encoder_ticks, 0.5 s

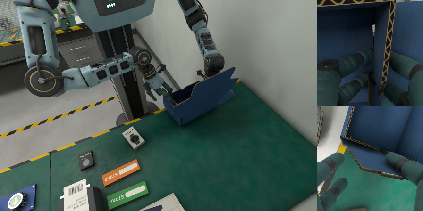R joints 43 29 -87 117 27 -77 70, 345 9 126, 30 22 -93, 89 29 36, 48, tips 19 -38 131, 19 26 130, -19 69 125, -19 -39 131. L joints 7 33 -31 93 32 -82 -70, 398 247 17, 1 0 -100, 14 99 0, 0, tips 18 13 130, 19 -1 128, -19 -6 130, -19 8 130. Torso joints 844. Base. Camera 724 -240 659, -53 31 -79, 56 83 -5
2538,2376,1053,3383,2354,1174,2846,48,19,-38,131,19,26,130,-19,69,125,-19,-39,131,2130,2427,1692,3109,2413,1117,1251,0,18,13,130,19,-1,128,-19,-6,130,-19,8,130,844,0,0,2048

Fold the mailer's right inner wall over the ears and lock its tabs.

2370,2382,1010,3464,1903,1051,3337,60,19,-38,131,19,37,131,-19,40,131,-19,-39,131,2134,2421,1687,3087,2416,1123,1242,0,19,2,126,19,11,122,-19,9,122,-19,-10,122,843,0,0,2048
